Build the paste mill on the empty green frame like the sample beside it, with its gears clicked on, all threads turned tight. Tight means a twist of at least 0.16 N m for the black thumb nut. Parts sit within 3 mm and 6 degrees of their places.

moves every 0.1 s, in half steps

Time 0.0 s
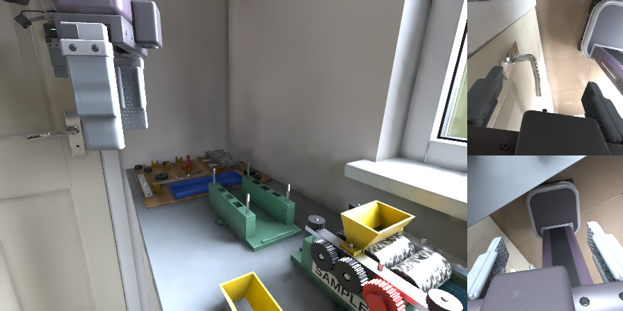C516 R471511312501600500516500401094e445395285 L382492431500600501514501401094e388384383

R499498498 L499498498
L505500492500502500500
L516502485500504500500
L534508471500508500500
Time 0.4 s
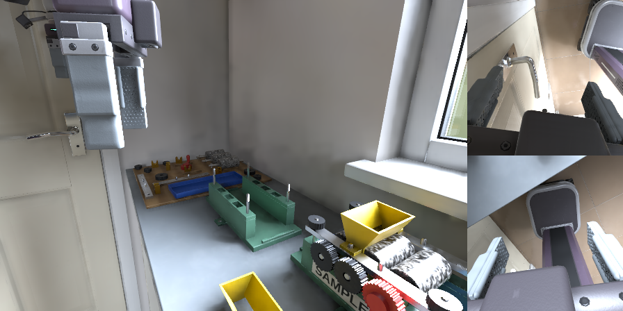C516 R471511312501600500516500401094e445394285 L384492429500600500512500401094e388384382

L552514452500514500500
L566516440500518500500
L574520435500520500500
R501500497 L578522432499520498500
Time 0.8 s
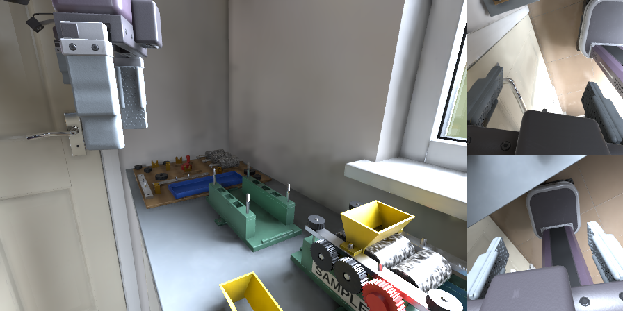C516 R471511312501600500516500401094e445394285 L399497416499600501498501400094e395382378

L578522432499520498500
L578520432501520497500
L578520432501520497500
L577522431499520498500
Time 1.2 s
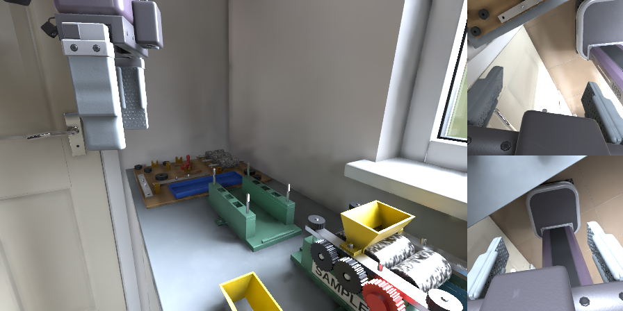C516 R471511312501600500516500401094e445395285 L417502402499600501484501401094e404382374

L577522431499520498500
L574520435499520498500
L569518441499520498500
L554516451498516497500
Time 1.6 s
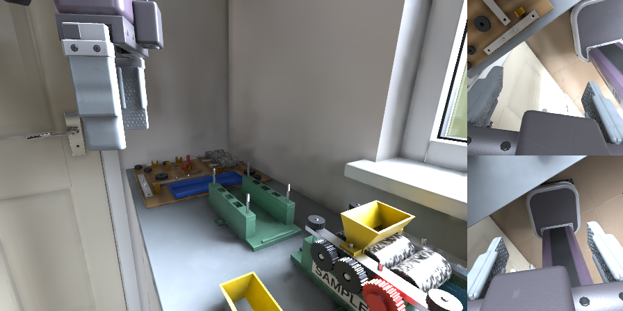C516 R471511312501600500516500401094e445395285 L431507390499600501470501404094e416384370

L536510467498510497500
L518504481
L506500491
hold
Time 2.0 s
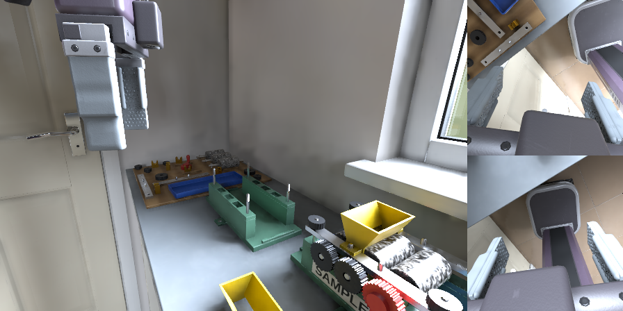C516 R471511312501600500516500401094e445395285 L436508386500600500466500406094e420385369

hold
hold
hold
L499496496
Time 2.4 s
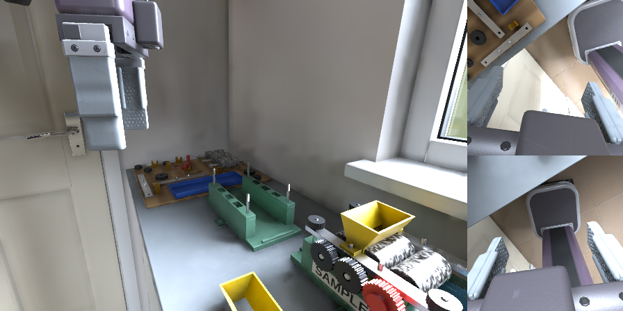C516 R471511312501600500516500401094e445395285 L436508386500600500466500406094e420385369

L498496494
hold
hold
hold
B504502505
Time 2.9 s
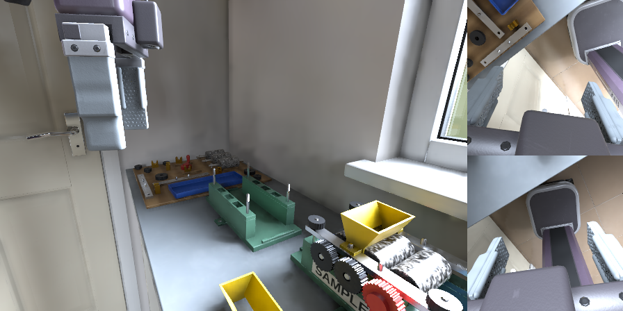C516 R471511312501600500516500401094e445395285 L436508385500600500466500406094e420385368

B513507518
B525514535
B536521550
B543526560
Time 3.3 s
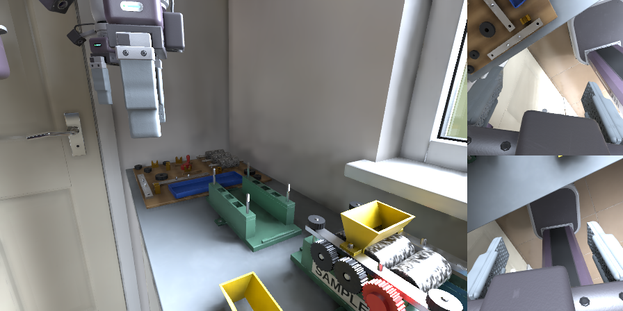C516 R477511326501600501525501403094e454395298 L435507395501600501476501403094e421385378

L507504510 B546528564
B544526561
B540524556
B531518544
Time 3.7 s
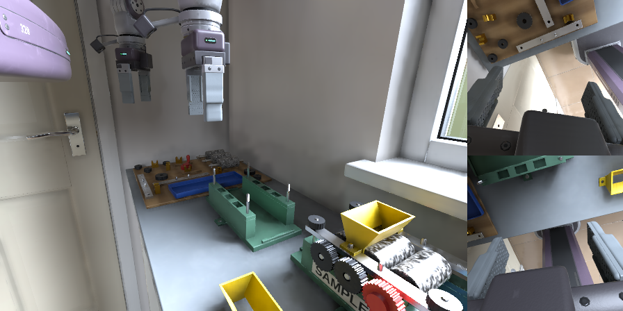C516 R487511360500600500543500410094e469395326 L433508420500600500494500400094e421385399

B519511528
B507504511
hold
hold
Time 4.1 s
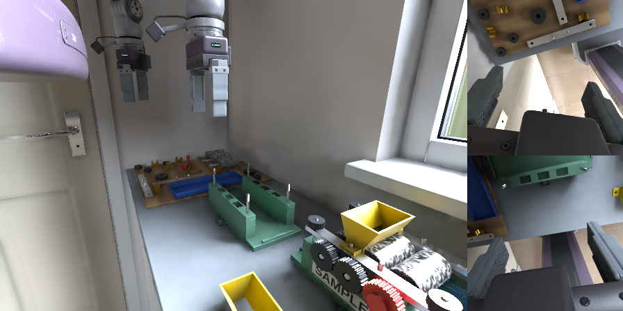C516 R488511368500600500547500412094e471394333 L430508426500600500499500400094e420385403

hold
hold
hold
hold
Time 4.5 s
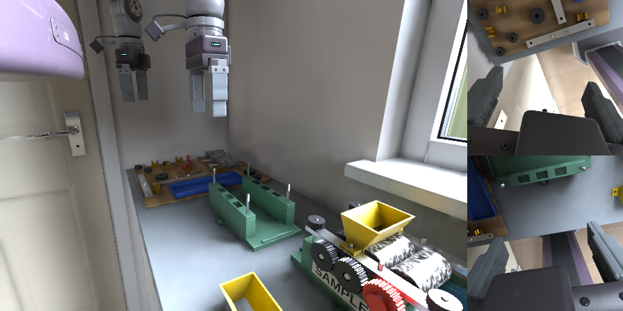C516 R488511367500600500547500412094e471395333 L430508425500600500499500400094e420385404

hold
hold
R498500494 L498498494
R499510498e501512502 L499510498e501512502
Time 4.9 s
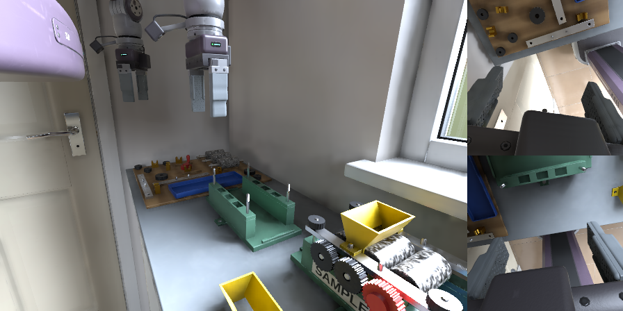C516 R488511367501600500547500412094e471395333 L430508425500600500499500400094e420385404

R500528500e500528500 L500528500e501530502
R500540500e500542500 L499540498e501542502
R501544497e501544502 L501544497e502544503
R499542496e501542502 L501542497e501542502
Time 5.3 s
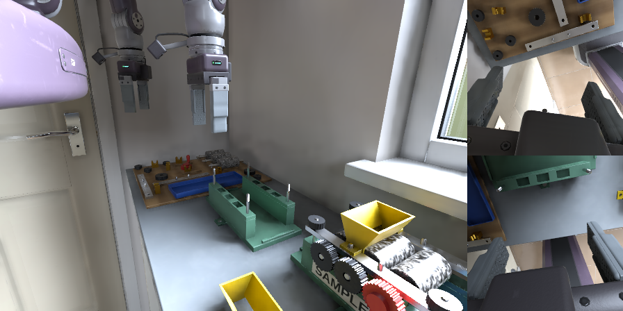C516 R488519367500600500547500412094e472403334 L430516425500600500499500400094e421393405

R499532496e498536497 L499532496e497538495
R498514497e497520495 L498514497e496520491
R498502497
hold
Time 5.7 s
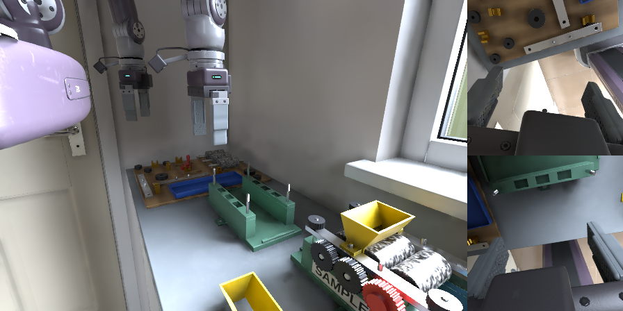C516 R488524367501600501547500412094e471408333 L430521425500600500499500400094e420398403

hold
hold
R508498487500504500500 L506508491500508500460
R516498473500510500500 L513518484500516500460
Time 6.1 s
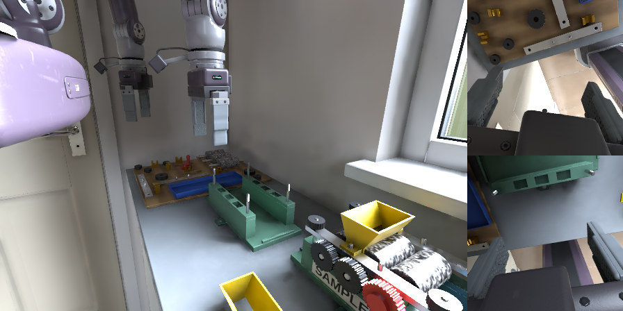C516 R488524366501600500546500411094e472407333 L431522425500600500497500400092e421399404

R531500453500518500500 L522530476500524500460
R547500436500526500500 L528540470500532500460
R554498422500530500500 L531542470502536499466
R558498417500532500500 L531542470502536499500
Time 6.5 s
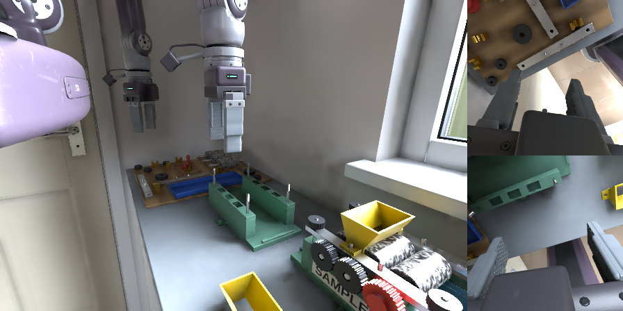C516 R498524354500600501530501404094e478406326 L437530420500600500474500403054e429405407

R561498415499534498500 L529542471500534500500
R560498413499534498500 L529542471500534500500
R559498416499534498500 L531544470499536498500
R558500414499534498500 L529544471501536497500
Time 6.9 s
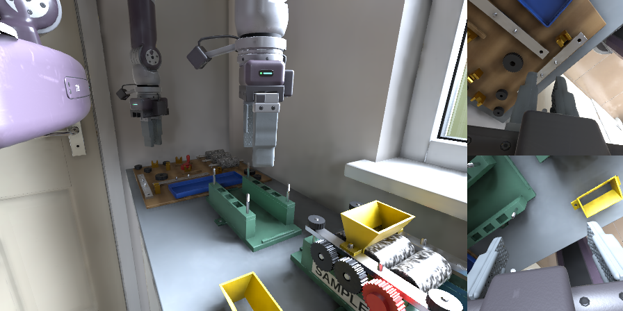C516 R511524336500600501504501400094e486404315 L444540413500600500449500414020e440414409

R560500413497536499500 L529544471501536497500
R561500415497536499500 L528542470500534500500
R561498415499534498500 L529542471500534500500
R561498415499534498500 L529544471502536499500
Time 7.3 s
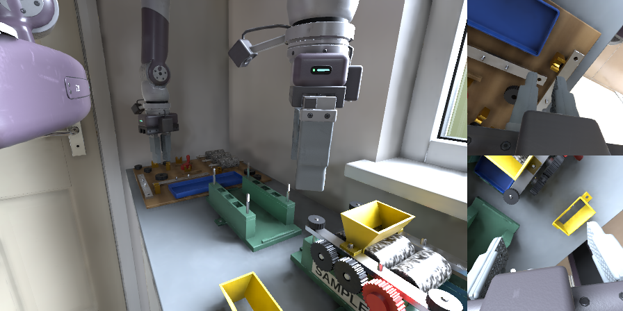C516 R525524317500600501478501402094e494405304 L451550407500600500428500430020e450424407

R557498419497532499500 L530544473501536497500
R550500431497528499500 L527542475499532498500
R536498450499520498500 L516534485499520498500
R521498470499512498500 L505526492500510500500e518528502
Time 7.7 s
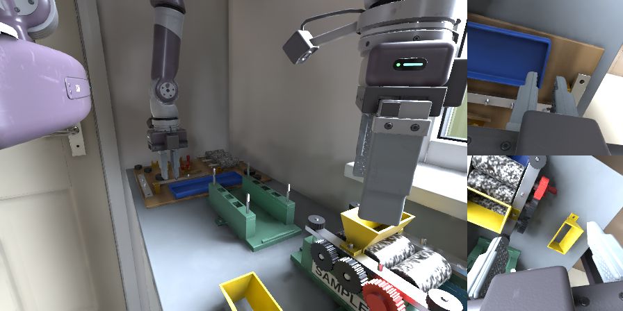C516 R536524302500600501458501409094e500407295 L457560402500600500414500449020e458433403

R507498486 L499514498e512518504
R501498494499502498500 L498504501e502506503
Le498502501
R497498499
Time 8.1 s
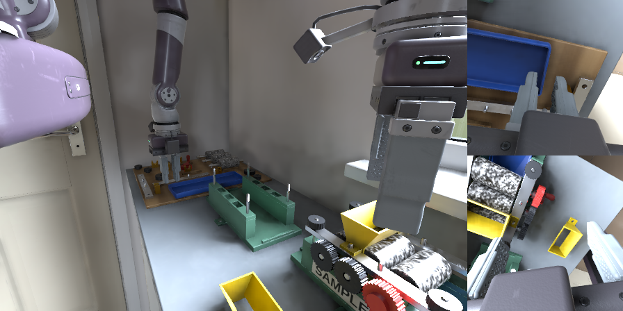C516 R538524300501600500456501410094e500408294 L457562402500600500413500450020e459435404

hold
hold
hold
L498500501
R496498501 L497500502
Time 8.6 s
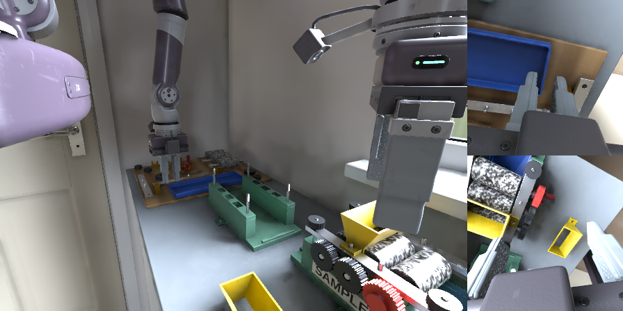C516 R538524300501600500456501410094e500408294 L457562402500600500413500450020e459435404

hold
hold
hold
L499506498
L499514498
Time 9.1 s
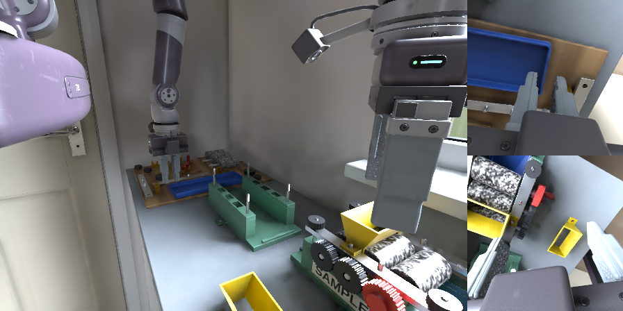C516 R537524300501600500456501410094e500408294 L457563402500600500413500450020e459436404

L499524498
L499532498
L496528498
L497518499
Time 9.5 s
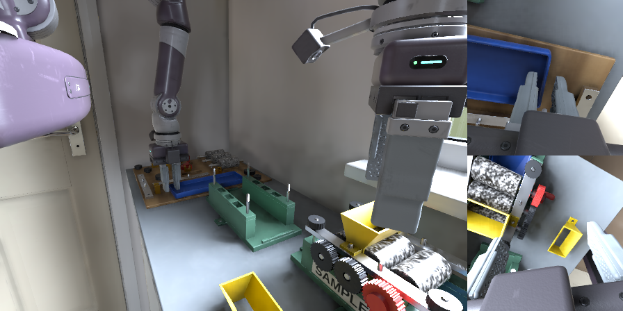C516 R537524301501600500456501410094e500408294 L457569402500600500413500450020e461442405

hold
hold
L499498498501500497480
hold
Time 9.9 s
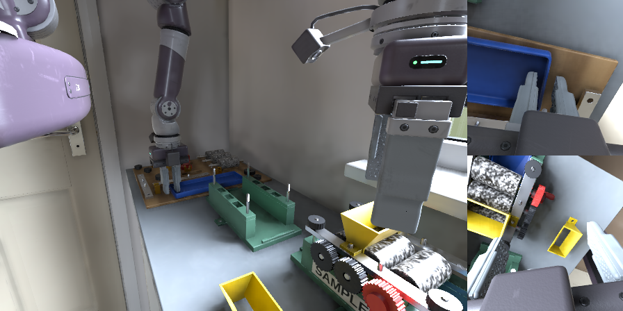C516 R537524300501600500456501410094e500408294 L457570402501600500413500450012e461443405

L497500499500500500500
hold
hold
hold
L498486501
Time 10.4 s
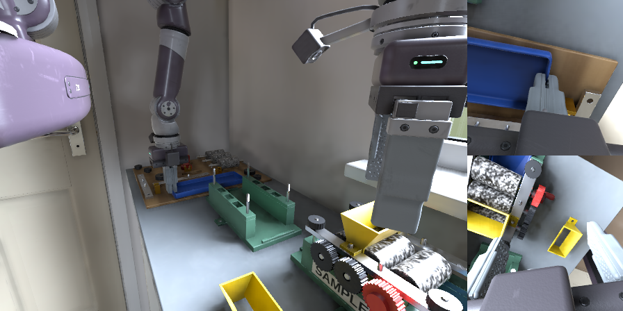C516 R537524301501600500456501410094e500408294 L457570402500600500413500450002e461443405

L498466501
L500438500
L501416497500498500500
L510408489500492500500
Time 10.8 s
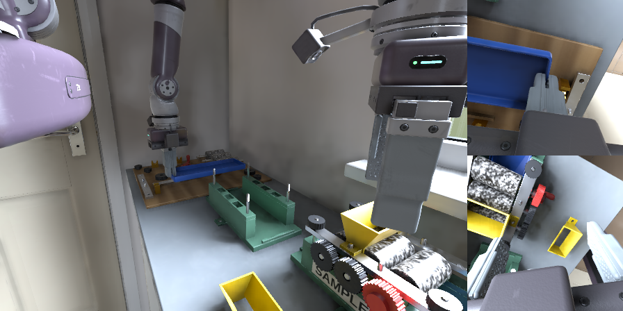C516 R537524301501600500456500410094e500408294 L457558402500600500414500449002e458431403

L523414480500484500500
R499498498 L538442470500474500500
Re502500499 L550468463500466500500e500478445
R500498500e503500498 L553486460500464500500e502496448
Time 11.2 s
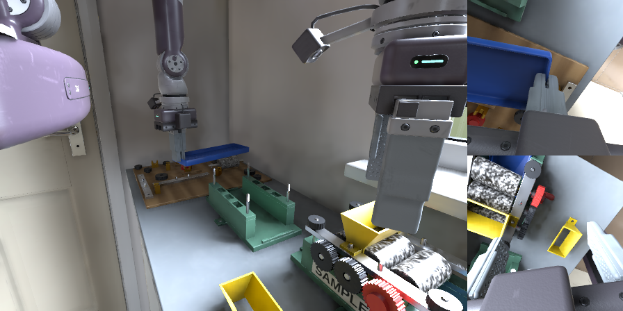C516 R538524300501600500456501410094e500408294 L467544395500600500427500432002e456418392

Re503498501 L555490459500464500500e514502455
L556492458502464499500e520502458
L554494458501464497500e521504462
L554494458499464498500e520506465
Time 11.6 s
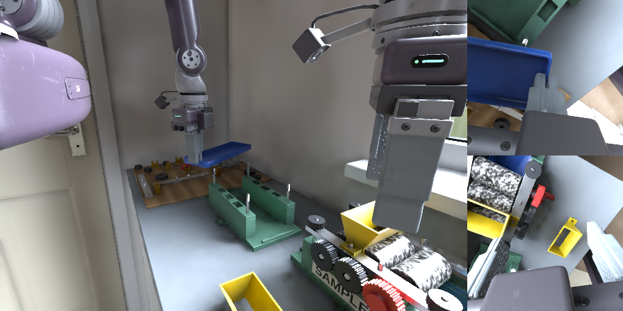C516 R538524300501600500456501410094e501407294 L479543385500600500449500414002e459419382

L554492458499464498500e519506466
L554492458501462497500e517506465
L554494458501464497500e517510467
L554494458499464498500e516512470
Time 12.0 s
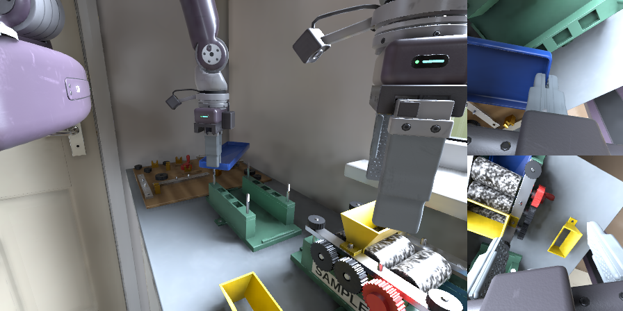C516 R538524300501600500456501410094e501407294 L490542377500600501472500404002e463420374

L553492460499464498500e517514472
L553492460502464499500e516512473
L552492459502464499500
L552492459501464497500
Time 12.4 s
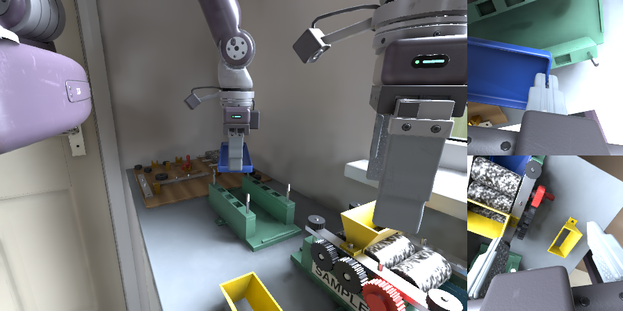C516 R538524300501600500456501410094e500407294 L503540366499600501504501400002e467423368

L553494460499464498500
L553494460499464498500
L553494460501464497500
L550502460501466497500
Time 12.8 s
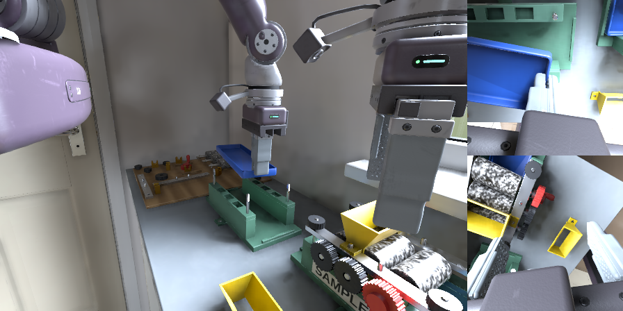C516 R538524300501600500456501410094e500407294 L516540357500600500532501405002e471428363

L547516462500468500500
L535542473500476500500
L521564484501486497500
L508556495501494497500
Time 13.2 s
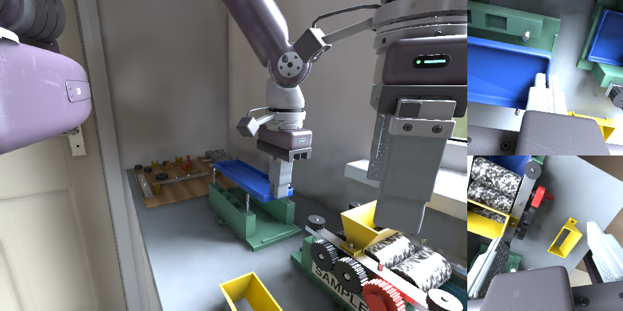C516 R538524300501600500456501410094e500407294 L523548352499600500546501411002e476440359

L498536501
L495518503
hold
hold
hold
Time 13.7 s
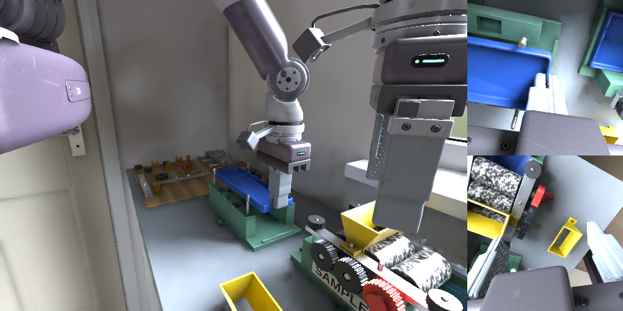C516 R538524300501600500456501410094e500407294 L523554352500600500547500412002e478444358

hold
hold
L496496501
hold
hold
L497498502
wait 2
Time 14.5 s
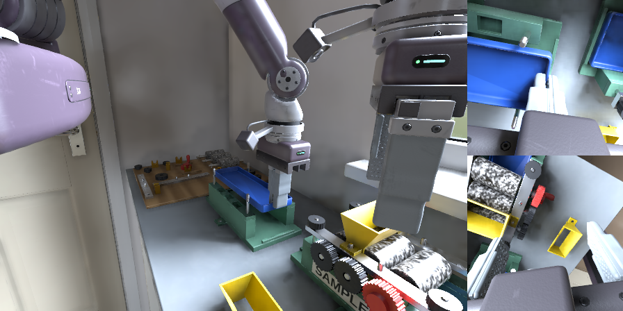C516 R538524300501600500456501410094e500407294 L523554352500600500547500411002e477444358

L498504497
L498512494
L498514497
L497516499
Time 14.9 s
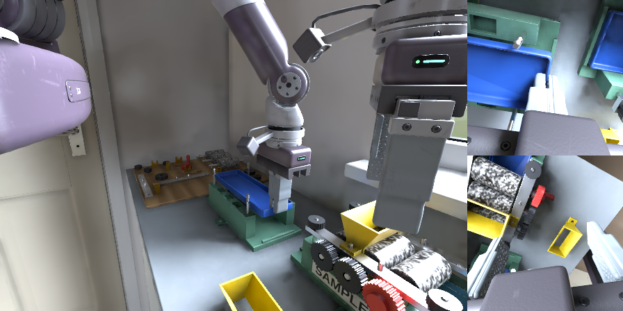C516 R538524300501600500456501410094e500407294 L523556351500600500546501411002e478446358

L497524502
L497536502
L498542501
L498540501
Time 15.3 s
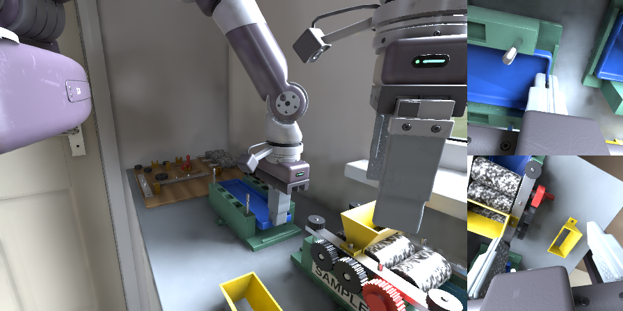C516 R538524300501600500456501410094e500407294 L523564351500600500546501411002e479453358

L496530501
L496520501
L496510501
hold
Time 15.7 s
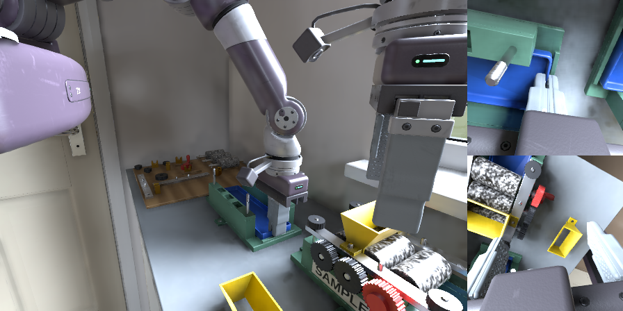C516 R538524300501600500456501410094e500407294 L523568351500600501546501411002e480457357

hold
hold
L497500502
L497498502500500500511
hold
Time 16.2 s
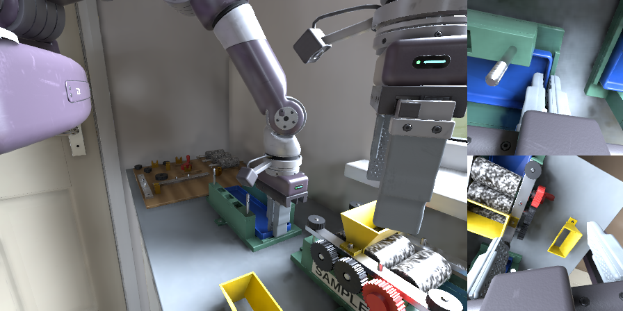C516 R538524300501600500456501410094e500408294 L523568351500600500546500411007e480457358

hold
hold
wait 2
L498496501
L498484501
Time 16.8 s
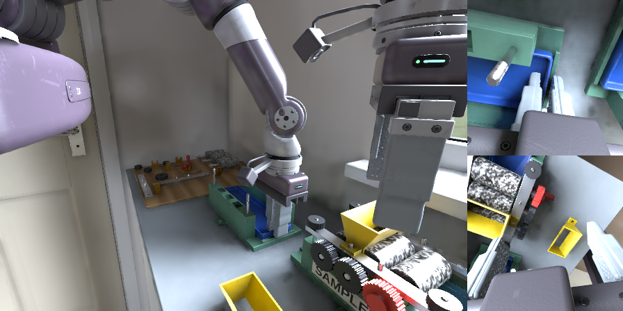C516 R538524300501600500456501410094e500407294 L523568351500600501546501411013e480457358

L498468501
L496440501
L495418503
L485412510
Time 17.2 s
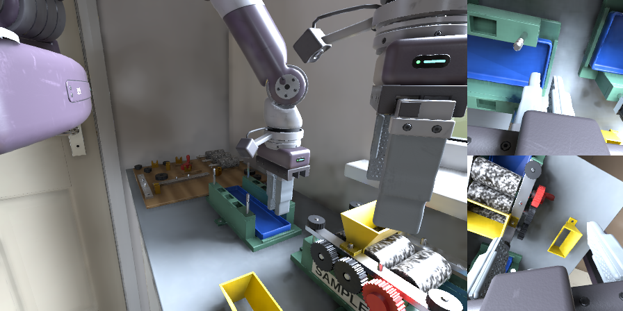C516 R538524300501600500456501410094e500407294 L523554351501600500546500411013e478446358

L472424519
L446454535
L426484551500502500525
L414502559
